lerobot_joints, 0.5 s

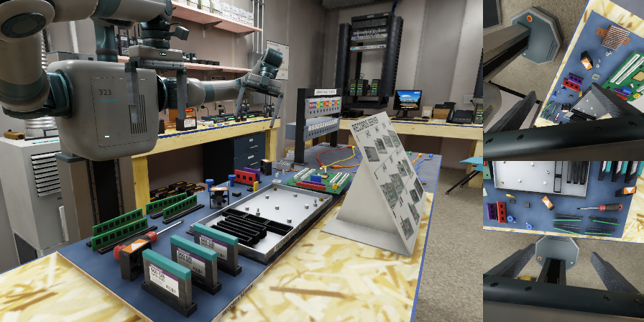R joints 109 19 -72 127 -61 98 -67, 361 -28 255, 0 0 -100, 0 -100 0, 128. L joints 85 95 -61 128 128 -88 -16, 352 387 216, 4 -50 -87, 82 52 -26, 128. Torso joints 634. Camera 993 -475 325, -61 75 -24, 78 63 0
{"right_j1.pos": 109.0, "right_j2.pos": 18.7, "right_j3.pos": -72.0, "right_j4.pos": 126.5, "right_j5.pos": -60.9, "right_j6.pos": 97.6, "right_j7.pos": -67.3, "right_grip.pos": 100, "left_j1.pos": 84.7, "left_j2.pos": 95.3, "left_j3.pos": -60.7, "left_j4.pos": 127.6, "left_j5.pos": 128.0, "left_j6.pos": -88.2, "left_j7.pos": -15.8, "left_grip.pos": 100, "t1.pos": 634.5}

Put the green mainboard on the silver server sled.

{"right_j1.pos": 109.0, "right_j2.pos": 18.7, "right_j3.pos": -72.0, "right_j4.pos": 126.6, "right_j5.pos": -60.9, "right_j6.pos": 97.6, "right_j7.pos": -67.3, "right_grip.pos": 100, "left_j1.pos": 89.1, "left_j2.pos": 88.0, "left_j3.pos": -62.8, "left_j4.pos": 130.5, "left_j5.pos": 127.2, "left_j6.pos": -89.7, "left_j7.pos": -25.5, "left_grip.pos": 100, "t1.pos": 634.8}
